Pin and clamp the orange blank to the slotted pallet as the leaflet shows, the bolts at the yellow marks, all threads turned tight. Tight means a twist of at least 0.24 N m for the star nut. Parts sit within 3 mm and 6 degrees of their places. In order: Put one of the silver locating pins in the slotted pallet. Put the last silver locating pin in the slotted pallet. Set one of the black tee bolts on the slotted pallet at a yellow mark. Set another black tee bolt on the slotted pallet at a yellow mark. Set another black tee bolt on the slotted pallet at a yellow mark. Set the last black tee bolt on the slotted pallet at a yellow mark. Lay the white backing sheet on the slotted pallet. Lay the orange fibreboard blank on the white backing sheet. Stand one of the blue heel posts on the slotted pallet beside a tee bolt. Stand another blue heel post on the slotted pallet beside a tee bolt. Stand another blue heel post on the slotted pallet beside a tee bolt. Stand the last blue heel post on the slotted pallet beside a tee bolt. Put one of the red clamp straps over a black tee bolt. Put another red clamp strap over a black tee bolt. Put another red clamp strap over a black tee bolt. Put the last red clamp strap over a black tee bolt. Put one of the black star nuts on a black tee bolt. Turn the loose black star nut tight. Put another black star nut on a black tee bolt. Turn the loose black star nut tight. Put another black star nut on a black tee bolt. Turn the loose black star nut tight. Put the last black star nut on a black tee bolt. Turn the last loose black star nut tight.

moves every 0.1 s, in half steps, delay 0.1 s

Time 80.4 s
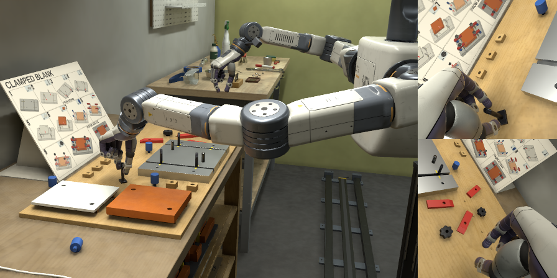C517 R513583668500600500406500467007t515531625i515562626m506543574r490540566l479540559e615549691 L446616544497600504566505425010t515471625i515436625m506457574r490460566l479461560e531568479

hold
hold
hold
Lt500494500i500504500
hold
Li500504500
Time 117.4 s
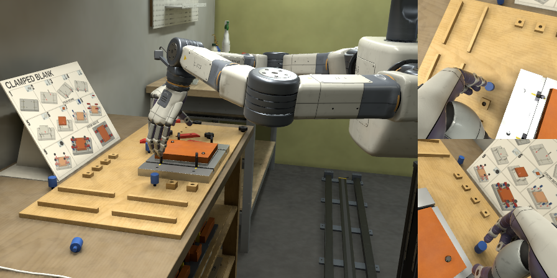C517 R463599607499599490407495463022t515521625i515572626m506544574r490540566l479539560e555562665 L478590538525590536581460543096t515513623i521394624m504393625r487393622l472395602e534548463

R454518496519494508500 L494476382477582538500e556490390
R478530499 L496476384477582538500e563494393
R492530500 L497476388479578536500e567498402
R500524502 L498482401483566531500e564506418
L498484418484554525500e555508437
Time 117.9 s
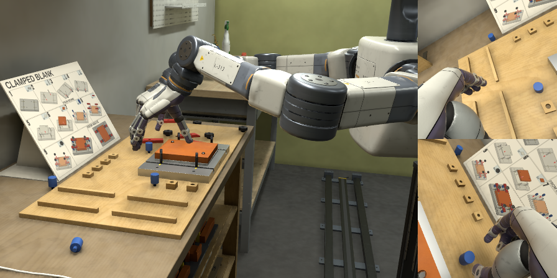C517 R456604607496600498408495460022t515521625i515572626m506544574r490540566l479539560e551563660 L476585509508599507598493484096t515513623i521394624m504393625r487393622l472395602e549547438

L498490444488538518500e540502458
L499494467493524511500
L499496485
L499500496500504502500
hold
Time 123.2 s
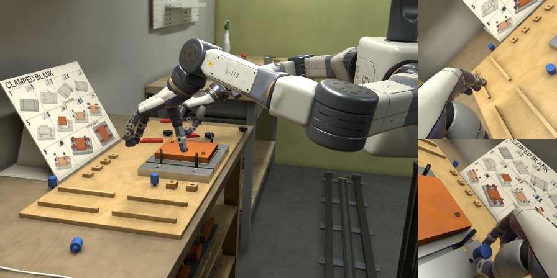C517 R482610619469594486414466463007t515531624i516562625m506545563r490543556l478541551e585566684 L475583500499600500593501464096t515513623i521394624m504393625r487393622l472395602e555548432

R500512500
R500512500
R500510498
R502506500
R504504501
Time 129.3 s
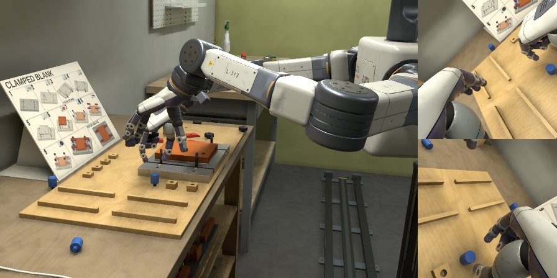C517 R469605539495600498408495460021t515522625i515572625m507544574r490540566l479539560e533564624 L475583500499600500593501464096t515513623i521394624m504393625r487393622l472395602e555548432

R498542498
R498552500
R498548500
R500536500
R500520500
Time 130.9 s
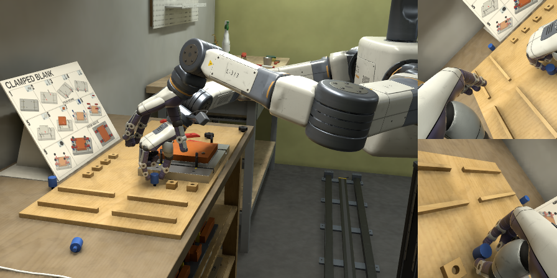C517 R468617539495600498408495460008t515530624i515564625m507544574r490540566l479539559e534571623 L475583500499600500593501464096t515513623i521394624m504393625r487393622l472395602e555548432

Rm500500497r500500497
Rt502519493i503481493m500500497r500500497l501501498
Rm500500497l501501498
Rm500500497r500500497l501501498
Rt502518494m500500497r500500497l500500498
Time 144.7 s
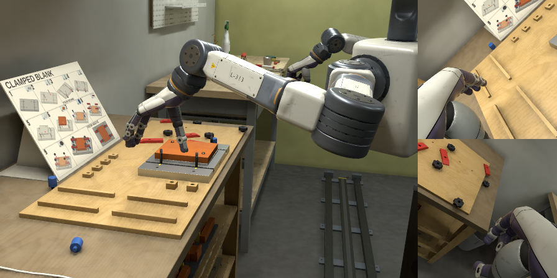C517 R580587680495600500405495531017t515525624i515569625m506543574r490541566l478539559e687554682 L476583499500600500594500465096t515513623i521394624m504393625r487393622l472395602e559552437

L507500477500496500500 B500500490
L507500479500496500500 B500500491
L506500481500496500500 B500500492
L505500485500496500500 B500500493
L503500486 B500500494
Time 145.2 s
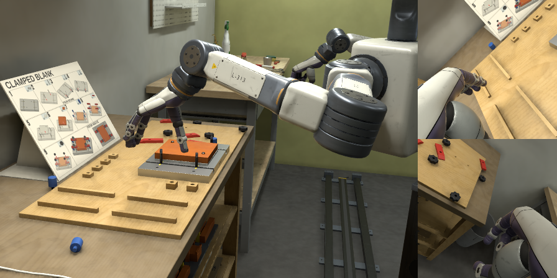C517 R585587682495600501406495535017t515525624i515569625m506543574r490541566l478539559e692554680 L476583499500600500594500465096t515513623i521394624m504393625r487393622l472395602e560553439

L502500490 B500500496
L502500492 B500500497
L501500494500498500500
hold
hold
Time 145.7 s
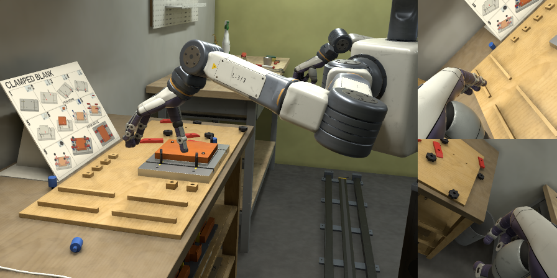C517 R586587683495600501407495535017t515525624i515569625m506543574r490541566l478539559e693554680 L475583499500600500594500466096t515513623i521394624m504393625r487393622l472395602e561553439

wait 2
Li499500500m500509500r500502500
Li497500500m500531494r500525500l501510505
Li495501500m501553474r501555484l504540505
Lm502552453r502560459l507563484
Lm502531456r502540447l506554457
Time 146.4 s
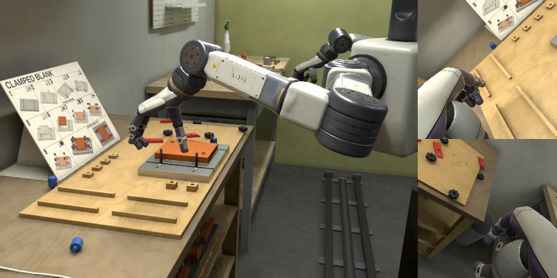C517 R586587683495600501407495535017t515525624i515569625m506543574r490541566l478539559e693554680 L475583499500600500594500466077t515513623i516394624m505446601r488446606l476435607e561553439

Li499500500r501514460l503527456
Lr501502482l500503474
Ll500499490
L498502498t500488502i499506502l501499495
L492504492496496501500t500483502i499511502r500500499
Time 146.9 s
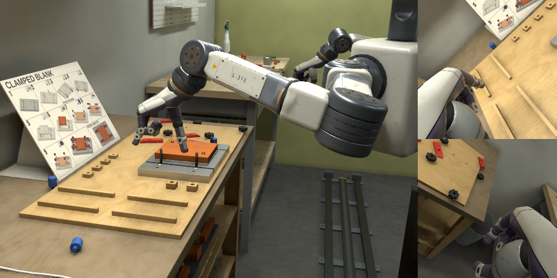C517 R586587683495600501407495535017t515525624i515569625m506543574r490541566l478539559e693554680 L475583499500600500594500466070t515511623i515396624m506456575r490460567l478461561e561553439

L482510481489492502500t500485501i500512501
L466522468479486503500t500490500i500511500
L449534452468480505500t500490499i500509499
L431546435457474507500t500488500i500511500e447480515
L419552424449470507500t500487500i500512500e431480523
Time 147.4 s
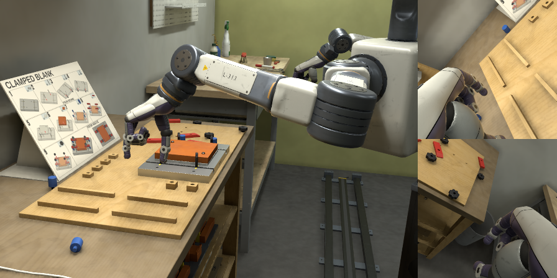C517 R586587683495600501407495535017t515525624i515569625m506543574r490541566l478539559e693554680 L465590488498598479598498479039t515489624i515414625m506456575r490460566l479461560e554549441

L412556418445466508500t500490500i500512500e419484531
L412558417444466510500t500498500i500504500e413494538
L415554421446468510500t501484497i502518497m500500497r500499498l500500498e412502544
L424552427453472510500t500498500i500504500m500501500r500499500l500500501
L440550441462478506500t501490498i501512498m500500499r500500499l500500499
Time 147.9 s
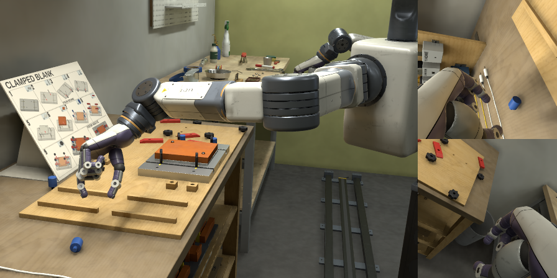C517 R586587683495600501407495535017t515525624i515569625m506543574r490541566l478539559e693554680 L444603467503579439600502508013t515473623i516433624m506456573r490459565l479461559e533547451

L458544460472484504500t500506501i499495501m500500502r500500501l500500501
L478538479485492503500
L494532492m500500501r500500501
L500520498
hold
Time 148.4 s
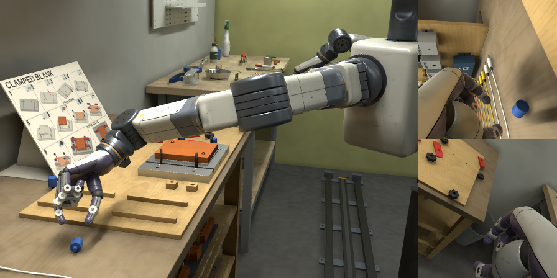C517 R586587683495600501407495535017t515525624i515569625m506543574r490541566l478539559e693554680 L439612461507571430599505514021t515479624i515428625m506456574r490460566l479461560e526549456

hold
L500502500
L500512500500504500500
L500526498500506500500
L502540498500508500500
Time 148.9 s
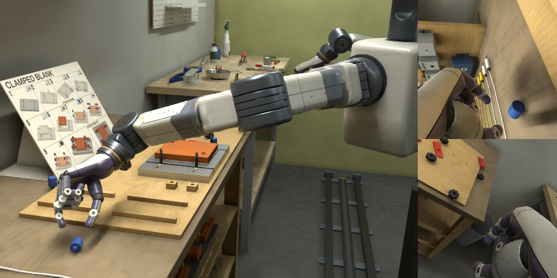C517 R586587683495600501407495535017t515525624i515569625m506543574r490541566l478539559e693554680 L439614461505571430599505512022t515479624i515428625m506456574r490460566l479461560e526549456

L502548500500506500500
L500544500500504500500
L500536500
L500520500
hold
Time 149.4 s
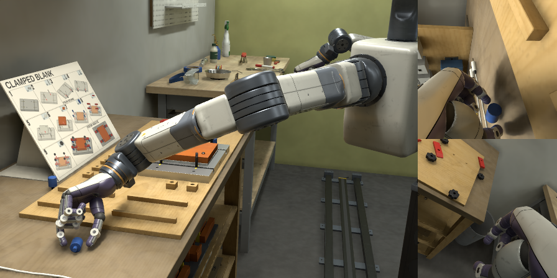C517 R586587683495600501407495535017t515525624i515569625m506543574r490541566l478539559e693554680 L439624461503571429599505509022t515479624i515428625m506456574r490460566l479461560e524550458

hold
Lt500495500i500504500
hold
Lt500495500i500504500
Lt500496500i500504500
Lt500496500i500504500
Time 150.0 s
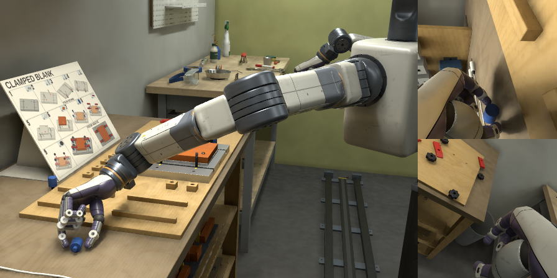C517 R586587683495600501407495535017t515525624i515569625m506543574r490541566l478539559e693554680 L439624461503571429599505509015t515474624i515432625m506457574r490460566l479461560e524550458

Lt500496499i500504499m500500499r500500499
Lt500498500i500502500m500499500r500501500
Lt500494499i500506499m500500499r500500499l500500499
Lt501487497i502513497m500500497r500500497l501500497
Lt501482494i502518494
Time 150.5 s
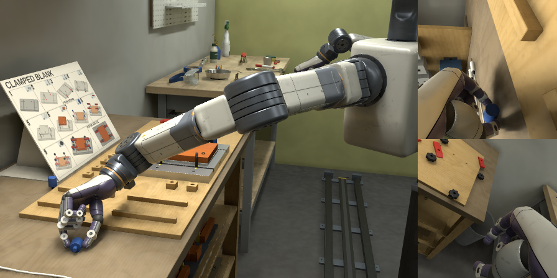C517 R586587683495600501407495535017t515525624i515569625m506543574r490541566l478539559e693554680 L439624461503571429599505509008t516470624i515436625m506456573r490460565l478461559e524550458

Lm500500497r500500497
Lm500500497r500500497l501500497
Li503516494m500500497
Lm500500497r500500497
Lm500500497r500500497l500500498
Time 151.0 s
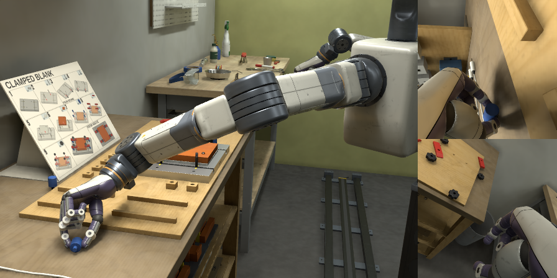C517 R586587683495600501407495535017t515525624i515569625m506543574r490541566l478539559e693554680 L439624461503571429599505509006t515468624i515438625m506456568r490460561l479461555e524550458

hold
Lm500500497r500499498l500499498
hold
L500494500
L500482500m500499498r499499499l500499499
L500460500
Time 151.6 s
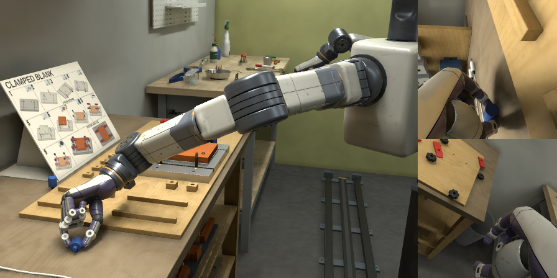C517 R586587683495600501407495535017t515525624i515569625m506543574r490541566l478539559e693554680 L439623461503571429599505509006t515468624i516438625m507456564r491459558l479460552e524550457

L500432500
L500410500r500499499l500499499
L502400502502502500500
L509412512506504499500e530498478
L520436529515508499500
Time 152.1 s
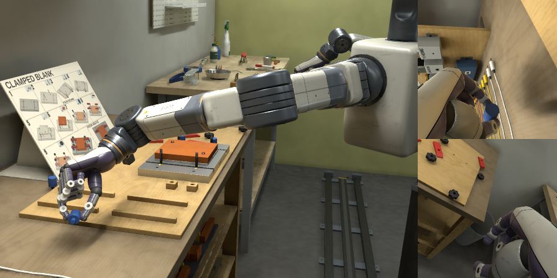C517 R586587683495600501407495535017t515525624i515569625m506543574r490541566l478539559e693554680 L439604461502571430600505508007t515468624i516438625m507455563r490458556l478458551e530547453

L533464553527512498500
L549482575540518497500
L558492589548522497500
L564496599554524498500e556508470
L567498603556526496500
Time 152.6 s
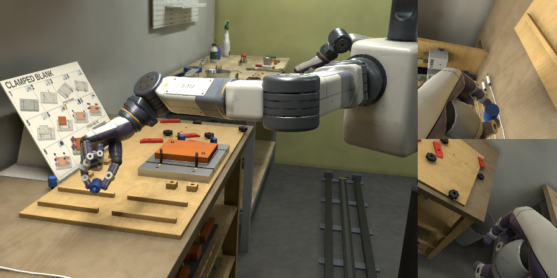C517 R586587683495600501407495535017t515525624i515569625m506543574r490541566l478539559e693554680 L450597479495589455600503495007t515468624i516438625m507455563r490458556l478458551e542547446

L567500603559526495500
L565502603559526495500
L564502605559526495500e547522482
L564502605559526495500e542524485
L566504605559526495500e537528490
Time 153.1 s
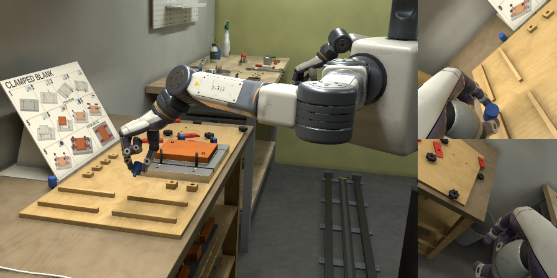C517 R586587683495600501407495535017t515525624i515569625m506543574r490541566l478539559e693554680 L467597507494600503596507474007t515468624i516438625m507455563r490458556l478458551e554551441

L565504603559526495500e535528490
L564504605559526495500e524530495
L562506604559526495500t502484494r500499499e515532497
L562506604559526495500e503536503
L556510595552524495500e497540503
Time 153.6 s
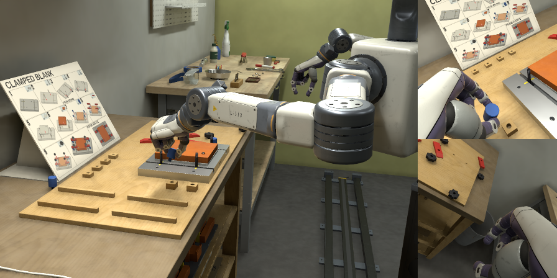C517 R586587683495600501407495535017t515525624i515569625m506543574r490541566l478539559e693554680 L484598535504586550589520459007t515468623i516438625m507455563r490458556l478458551e559559440

L545514580544520498500e492550508
L532530557533514497500
L521550535521508499500
L511558517511504498500
L505548507
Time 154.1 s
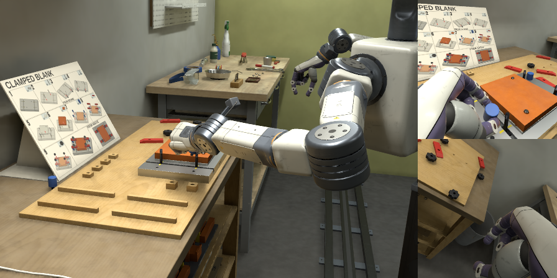C517 R586587683495600501407495535017t515525624i515569625m506543574r490541566l478539559e693554680 L493604551514568572584531455007t515468623i516438625m507455563r490457556l478458551e558571442

L500530502
hold
hold
L500500498
hold
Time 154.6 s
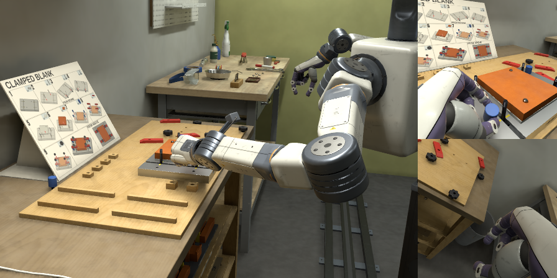C517 R586587683495600501407495535017t515525624i515569625m506543574r490541566l478539559e693554680 L494610552515567573584531455007t515468623i516438625m507455563r490457556l478458551e558574443

L500502498502498500500t503484495
L502506498511492507500
L505512497518486510500
L504514499515488507500
L502512500
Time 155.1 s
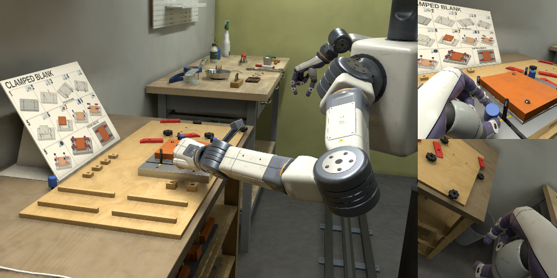C517 R586587682495600501407495535017t515525624i515569625m506543574r490541566l478539559e693554680 L494611551506561579585539464007t516468623i516438625m507455563r490457555l478458551e566583444

L500512502
L500510500
L502508498
L503504497
L505502497
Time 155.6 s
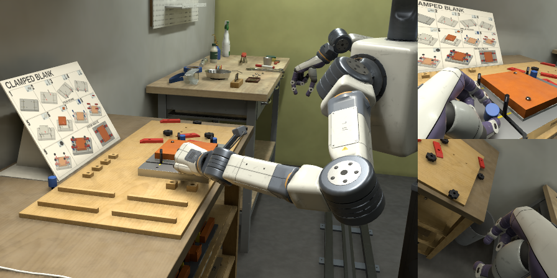C517 R586587683495600501407495535017t515525624i515569625m506543574r490541566l478539559e693554680 L494613551506560579585539464007t516468623i516438625m507455563r490457555l478458551e567586445

L502502498
L498502500494500490500
L493502503488500479500
L490500506485500474500
L490502506485500474500
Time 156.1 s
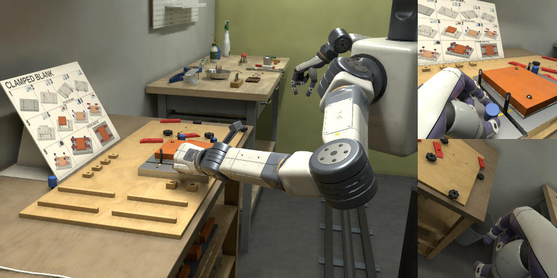C517 R586587683495600501407495535017t515525624i515569625m506543574r490541566l478539559e693554680 L494614551513564575589527462007t517468623i516438625m507455563r490457555l478458551e557570442

L492502506487500475500
L492502506487500477500
L495502505491500484500
hold
hold
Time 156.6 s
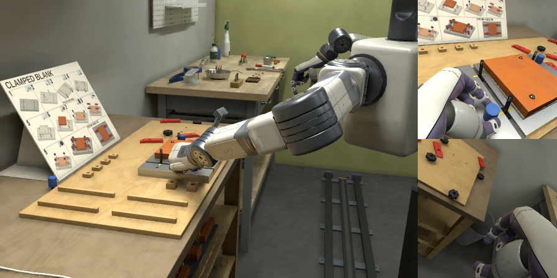C517 R586587683495600501407495535017t515525624i515569625m506543574r490541566l478539559e693554680 L493614552524568570592508461007t517468623i516438625m507455563r490457555l478458551e544554445

hold
L500502500
L500504502t500488496i501512496
Lt500496499i500504499
L500502500t500501500i500499500
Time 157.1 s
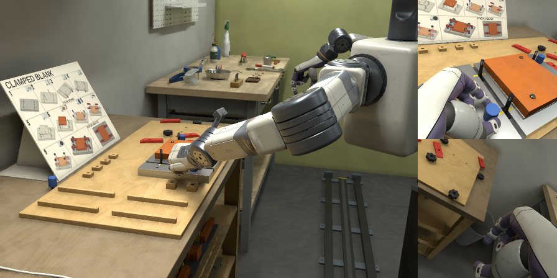C517 R586587683495600501407495535017t515525624i515569625m506543574r490541566l478539559e693554680 L493615552524568570591509461007t517469623i515438625m507455563r490457555l478458551e544554445

Lt500503500i500497500
Li500497500
Lt500502500
Lt500502500m500500502r500501502l500501501
Lt499503500i500498500m500501506
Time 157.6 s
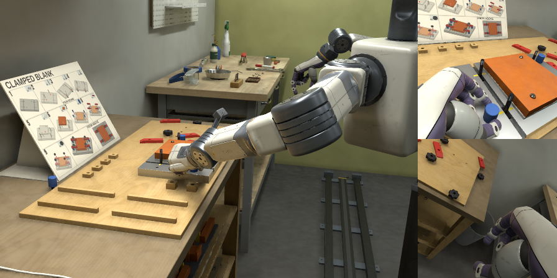C517 R586587683495600501407495535017t515525624i515569625m506543574r490541566l478539559e693554680 L493615552524568570591509461012t516472623i515434625m507455563r490458556l478458551e544554445

Lt499503501m500502507r500501505l501502505
Lm500502505r500501504l500501504
Li500499501m500501504r500501507l501502504
Ll500501505
L500494500t500504500i500496500m500500502r500501504
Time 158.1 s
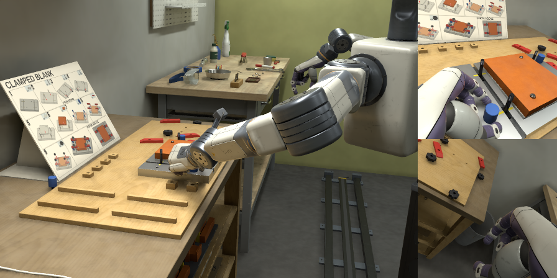C517 R586587683495600501407495535017t515525624i515569625m506543574r490541566l478539559e693554680 L493615552524568570591509461016t516475624i515431626m507458571r490460564l479461557e544555445

L500480500m500500502r500500502
L498460500
L492442498498498500500m500499502
L476440497494496501500
L453454491487492501500
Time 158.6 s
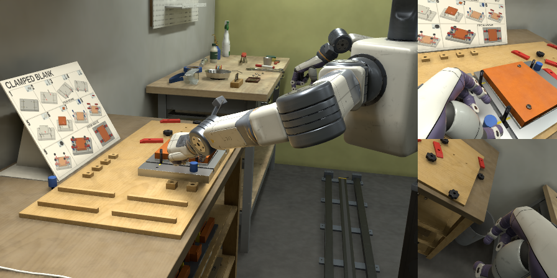C517 R586587683495600501407495535017t515525624i515569625m506543574r490541566l478539559e693554680 L491605552523569569592508462021t516479624i515428625m507457574r490460566l478461559e545549444

L421472486479488503500e468484515
L395488482472484504500e452500524
L377494480468480505500
L371498479466478505500
L368498476464478506500
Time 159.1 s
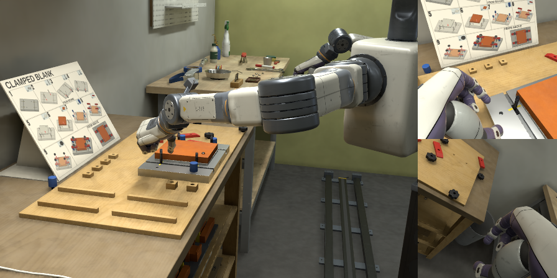C517 R586587682495600501407495535017t515525624i515569625m506543574r490541566l478539559e693554680 L464601547512584553596503474022t516479624i515428625m507457574r490460566l478461559e533548451

L368498476464478506500
L368498478464478506500
L370500479464480504500
L370500479462480504500
L369500481462478506500
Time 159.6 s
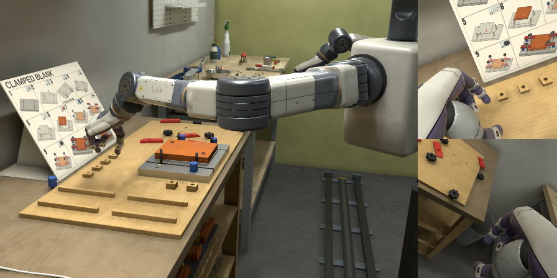C517 R586587682495600501407495535017t515525624i515569625m506543574r490541566l478539559e693554680 L430601540501597526600501491022t516479624i515428625m507457574r490460566l478461559e514552467

L377500482466480507500
L387500483468482505500e439506597
L409506485474486504500e451500587
L439516490481490504500
L464528494487494503500
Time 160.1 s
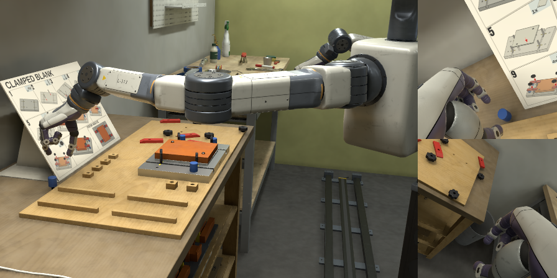C517 R586587683495600501407495535017t515525624i515569625m506543574r490541566l478539559e693554680 L405603536496600503600504505022t516479624i515428625m507457574r490460566l478461559e501554489

L484532496
L496526499
L500514498
hold
hold
